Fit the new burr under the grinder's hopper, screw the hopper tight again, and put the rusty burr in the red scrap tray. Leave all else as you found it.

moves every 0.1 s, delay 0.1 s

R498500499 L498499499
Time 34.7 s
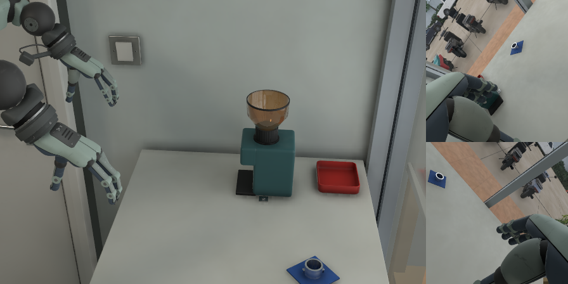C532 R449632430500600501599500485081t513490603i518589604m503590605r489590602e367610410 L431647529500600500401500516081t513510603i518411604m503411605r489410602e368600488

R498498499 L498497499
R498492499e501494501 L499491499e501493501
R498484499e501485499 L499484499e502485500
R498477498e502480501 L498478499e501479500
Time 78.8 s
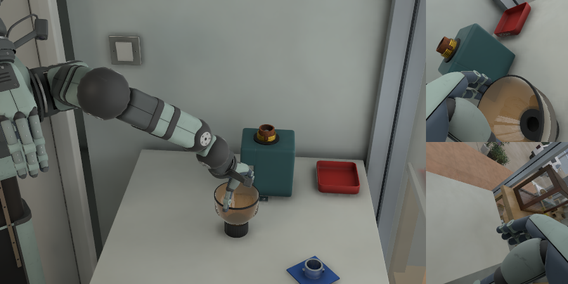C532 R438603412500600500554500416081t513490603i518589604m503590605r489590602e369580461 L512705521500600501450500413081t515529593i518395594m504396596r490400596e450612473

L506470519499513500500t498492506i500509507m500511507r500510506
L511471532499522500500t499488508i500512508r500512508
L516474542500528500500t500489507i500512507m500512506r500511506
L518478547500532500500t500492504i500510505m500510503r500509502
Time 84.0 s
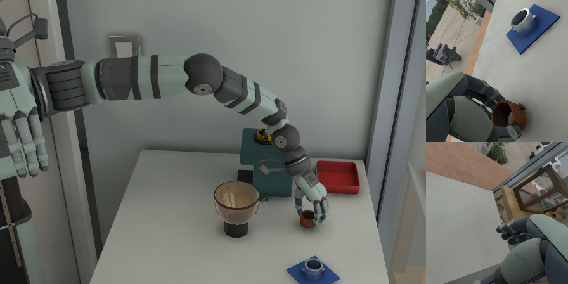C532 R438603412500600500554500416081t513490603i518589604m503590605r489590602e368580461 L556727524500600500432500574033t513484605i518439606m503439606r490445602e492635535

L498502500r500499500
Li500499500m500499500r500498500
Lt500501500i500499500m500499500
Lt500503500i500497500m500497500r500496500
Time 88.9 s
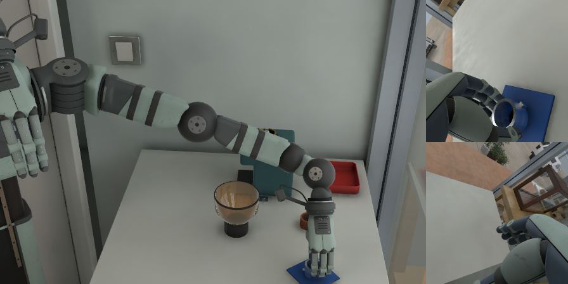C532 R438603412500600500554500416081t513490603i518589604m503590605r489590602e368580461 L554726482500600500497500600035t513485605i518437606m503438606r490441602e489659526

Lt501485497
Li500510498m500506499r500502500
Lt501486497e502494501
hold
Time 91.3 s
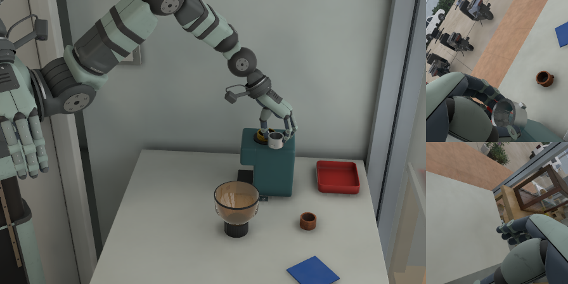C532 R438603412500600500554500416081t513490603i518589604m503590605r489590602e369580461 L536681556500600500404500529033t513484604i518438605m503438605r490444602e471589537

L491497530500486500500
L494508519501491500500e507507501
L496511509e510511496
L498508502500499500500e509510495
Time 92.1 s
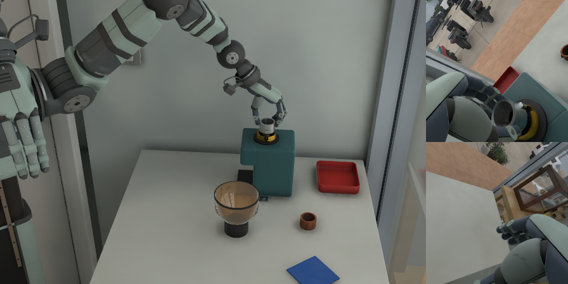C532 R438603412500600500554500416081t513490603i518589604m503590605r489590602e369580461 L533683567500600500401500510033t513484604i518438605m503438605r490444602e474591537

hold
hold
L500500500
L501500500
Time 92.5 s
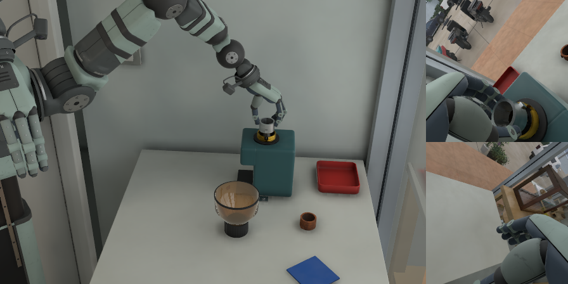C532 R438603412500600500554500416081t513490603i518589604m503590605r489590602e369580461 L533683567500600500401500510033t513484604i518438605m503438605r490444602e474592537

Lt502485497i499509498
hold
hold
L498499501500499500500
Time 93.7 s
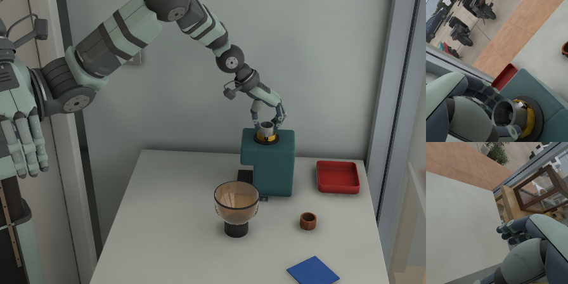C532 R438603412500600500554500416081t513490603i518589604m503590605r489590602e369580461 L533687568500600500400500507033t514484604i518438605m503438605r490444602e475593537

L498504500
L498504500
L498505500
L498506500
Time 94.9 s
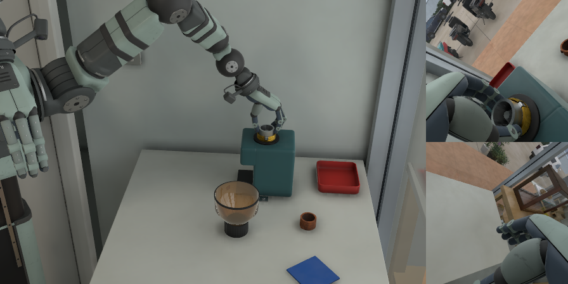C532 R438603412500600500554500416081t513490603i518589604m503590605r489590602e369580461 L533689568500600500400500507033t514484605i518438605m503439605r490444602e476594537

L498499500500499500500t501500500i500499500m500499500
L498499500t501501500r500499500
L498497500i500499500m500499500r500498500
L498491500t500501500i500499500m500499500
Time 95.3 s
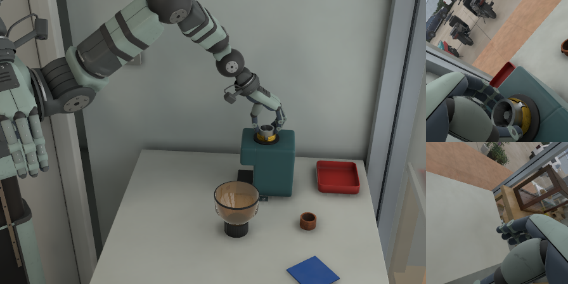C532 R438603412500600500554500416081t513490603i518589604m503590605r489590602e369580461 L533689568500600500400500506036t514485605i518437605m503437605r490444602e476594537

L497485497500499500500t500504500i500496500m500496500r500495500
L493483487500492500500t499508500i500493500m500493500r500490500
L488486474500482500500t499510500i500490500m500490500r500485500
L481496458500472499500t499511500i500489500m500488500r500484500
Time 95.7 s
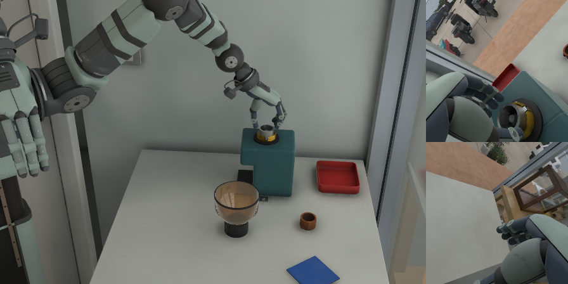C532 R438603412500600500554500416081t513490603i518589604m503590605r489590602e369580461 L532683564500600500400500498046t514490605i518432605m503432605r490436602e471589527

L477506446501466499500t499511500i500488500m500488500r500485500
L475513441501462500500t499511500i500488500m500488500r500488500
L475515442500461500500t499511499i500489499m500488500r500490500
L475515447500462499500t500511497i500489497m500488499r500488499e464525435
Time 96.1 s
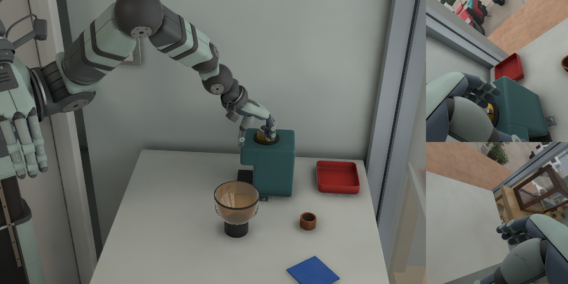C532 R438603411500600500554500416081t513490603i518589604m503590605r489590602e369580461 L522687541499600501413500451074t513504605i518417605m503418605r490418603e458593494

L477514453500465499500t500511496i500490496m500488497r500487497e468523452
L481515460499471499500t500512495i500489494m500489495r500489495
L486516469499478499500t499510494i500489493m500489493r500488493
L493518483499487499500t501511492i500488491m500489492r500488492
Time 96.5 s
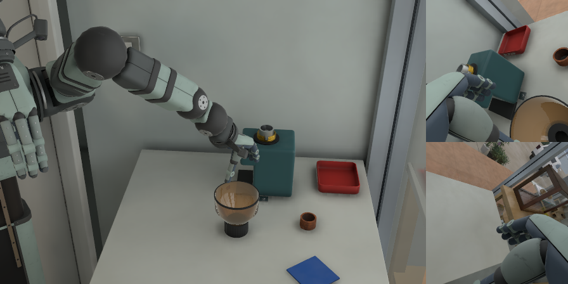C532 R438603412500600500554500416081t513490603i518589604m503590605r489590602e369580461 L513694523500600501444501417081t513517600i518404601m503404602r490405599e448600479

L497517493t499510492i500488491m500489492r500487491
Lt500509492i500491493m500490493r500490492
L498502500
L498499501500500500500
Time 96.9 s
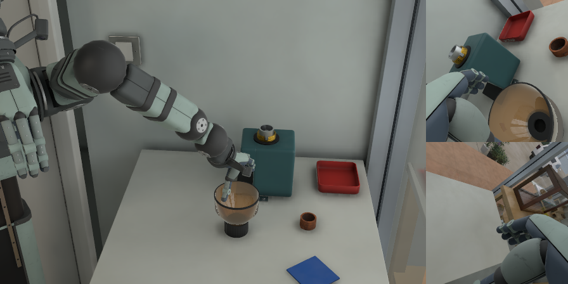C532 R438603412500600500554500416081t513490603i518589604m503590605r489590602e369580461 L512700520500600500451501413081t512529591i518391591m503391593r490391589e449603478

hold
hold
L500505501t500499500m500501500r500501501
L501512501t500497502i500502501m500503501
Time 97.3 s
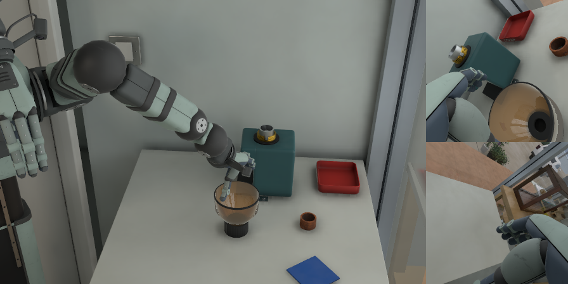C532 R438603412500600500554500416081t513490603i518589604m503590605r489590602e369580461 L512700520500600501451501413081t512531590i518390590m503389591r490389588e450604478

L500518501t500499501i500501501m500502501
L499520501499500500500t500498502i500501501r500504503
L498516501t500501500r500502501
L499509501t500497503i500504503m500504504r500505504
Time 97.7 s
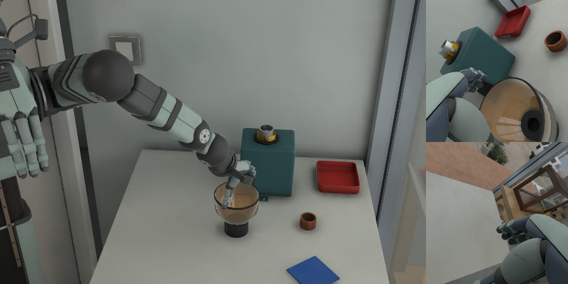C532 R438603412500600500554500416081t513490603i518589604m503590605r489590602e369580461 L512708520500600500450500413081t512529591i518391591m503391592r490391590e454609477

L499503501t500494505i500507506m500507506r500506505
Lt500490507i500510507m500510508r500509507
L498499500t500491507i500511508m500512508r500511507
Lt500495504i500512507m500512507r500512507
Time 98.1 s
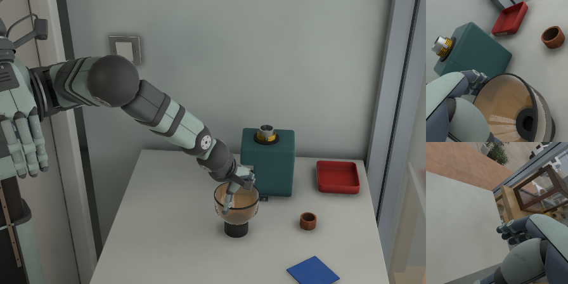C532 R438603412500600500554500416081t513490603i518589604m503590605r489590602e369580461 L513709520500600500451500413081t512523596i518399597m503399599r490399596e454610477

Lt500505496i500504503m500507503r500508504
Lt500500499i499503501m500501499r500502501
L498501499t500491503i499504501m501500498
Lt500483507i499506501m501500499r500502501
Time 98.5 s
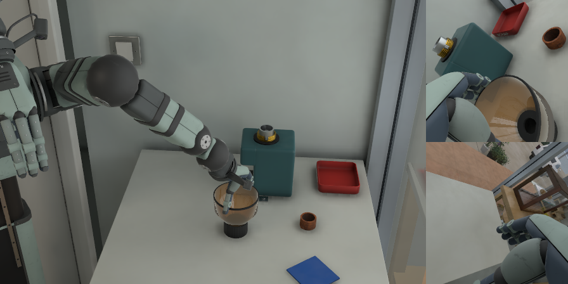C532 R438603412500600500554500416081t513490603i518589604m503590605r489590602e369580461 L512709520500600500451500413081t513524596i518403600m503404602r490407600e454610477

Lt500486506m500504501r500502501
Lt500485505i500511504m500511503
Lm500512504r500504501
hold
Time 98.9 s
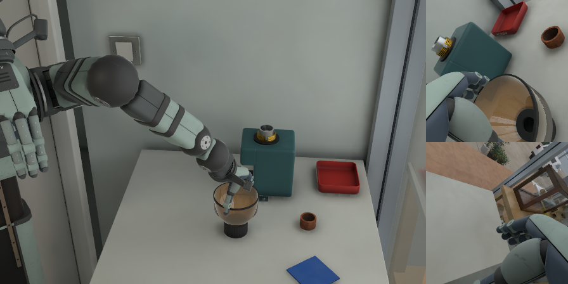C532 R438603412500600500554500416081t513490603i518589604m503590605r489590602e369580461 L512709520500600500451500413081t514518599i518405600m503405602r490407600e454610477

L499499500t498486504r500504501
L499495500r500503501
L499489501
L499478501
L498468501
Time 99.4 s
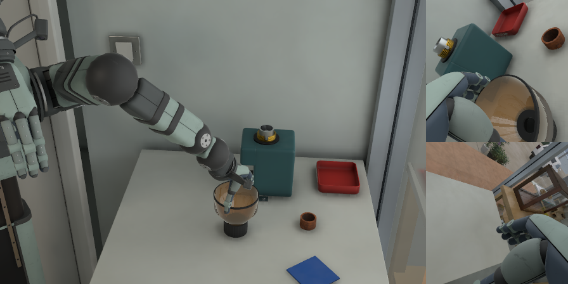C532 R438603412500600500554500416081t513490603i518589604m503590605r489590602e369580461 L513707520500600500450500413081t513517599i518404600m503405603r489407600e453606478

L497455501e479475504
L498445501500499500500t497487504m501511502r501504501
L499439504500496500500
L502438510500491500500
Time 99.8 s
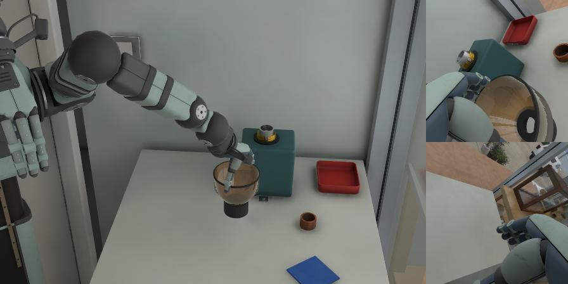C532 R438603412500600500554500416081t513490603i518589604m503590605r489590602e369580461 L513690520500600500451500413081t513518599i518404600m503405603r489407600e446598480

L508447523500479500500
L514459535500468500500
L518473543500461500500t496487503i499508503
L519483546500458500500
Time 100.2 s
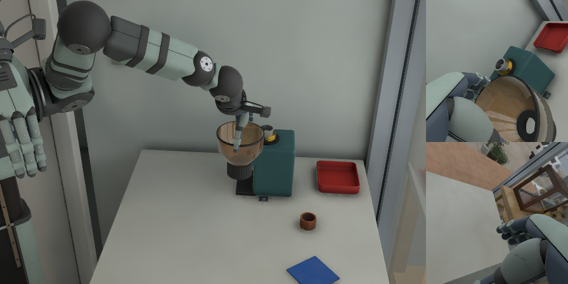C532 R437603412501600500554500416081t513490603i518589604m503590605r489590602e369580461 L516668529500600500477500403081t513518599i518405600m503405603r490407600e445589488

L518488547500457500500
L517487546500457500500
L515486545500458500500
L515487543500459500500
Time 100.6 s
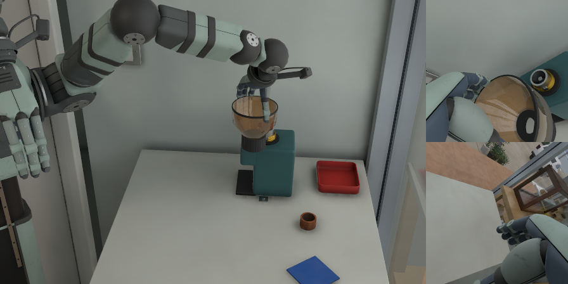C532 R438603412500600500554500416081t513490603i518589604m503590605r489590602e369580461 L526661550500600500545500411081t512517599i518404600m503405603r490407600e469593509

L513490538500464500500
L512494532500470500500t497489503r501505502
L509499524500477500500
L505504517500484500500
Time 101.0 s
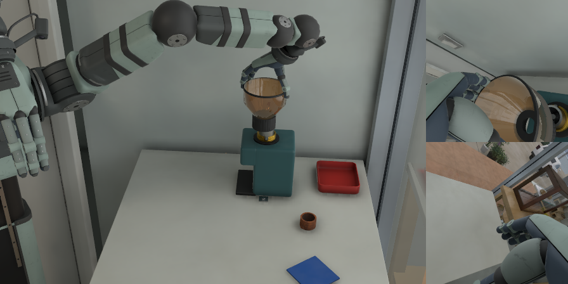C532 R438603412500600500554500416081t513490603i518589604m503590605r489590602e368580461 L533658566500600500583500444081t512517599i518404600m503405603r490407600e482604527

L501506509500492499500m501512502r501507502
L499506502
hold
hold
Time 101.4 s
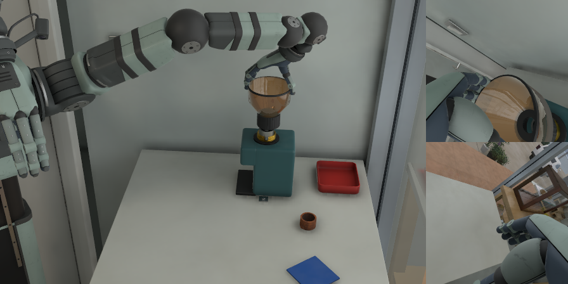C532 R438603412500600500554500416081t513490603i518589604m503590605r489590602e368580461 L534661569500600500588500453081t512517599i518404600m503405603r490407601e485608530

L498499500500500500500
hold
L497499501
L496500502
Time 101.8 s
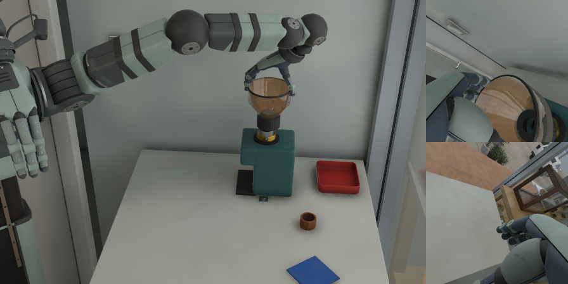C532 R438603412500600500554500416081t513490603i518589604m503590605r489590602e368580461 L534661569500600500588500453081t512517599i518404600m503405603r490407601e485608530

L495501502
L495504501t498490503i498508503m501512503r501507502
L497507500
L498509500
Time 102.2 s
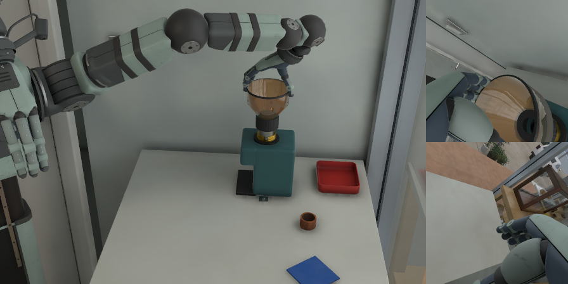C532 R438603412500600500554500416081t513490603i518589604m503590605r489590602e368580461 L534663569500600500588500453081t512518599i518404600m503405603r490407601e484608530

L498508501
hold
hold
hold
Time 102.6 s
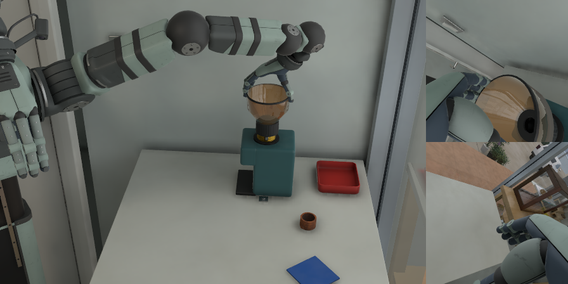C532 R438603412500600500554500416081t513490603i518589604m503590605r489590602e368580461 L534666569500600500588500453081t513518599i518404600m503405603r490408601e485608530

hold
L498499500t496490503i499507503r501508502
L498499500
L497499499
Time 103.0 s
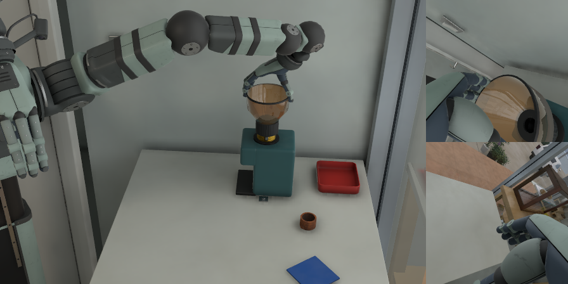C532 R438603412500600500554500416081t513490603i518589604m503590605r489590602e368580461 L534666569500600500588500453081t513518599i518404600m503405603r490408601e485608530

L496500499
L497501499
L497502499
L498503500
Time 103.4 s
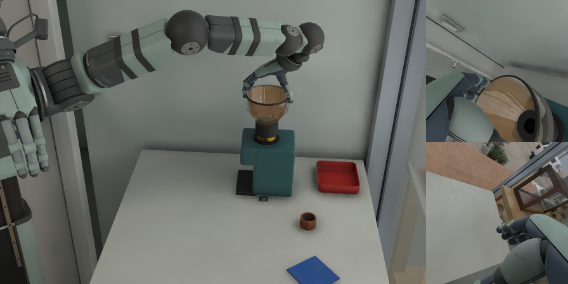C532 R438603412500600500554500416081t513490603i518589604m503590605r489590602e368580461 L533667569500600500588500453081t513519599i518404600m503405603r490408601e485608530

L498505501i499506502
L498505501
L498499501
L499498502
